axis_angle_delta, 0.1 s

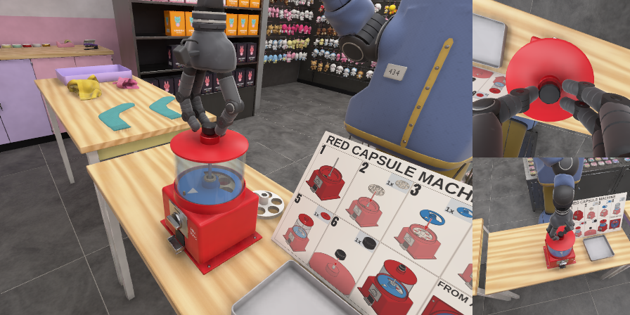R 781 -85 1038, 0 0 -100, 35 -94 0, 33, tips 0 -30 175, 15 26 177, -15 25 177. Camera 1028 379 1243, -50 -72 -48, -84 55 4

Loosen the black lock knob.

position: -0.1 0.2 0.1; rotation: 0.00 0.00 -1.00 26.5; gripper: 3.5; thumb: 0.0 0.1 0.1; index: 0.0 0.3 0.1; middle: 0.0 0.4 0.1
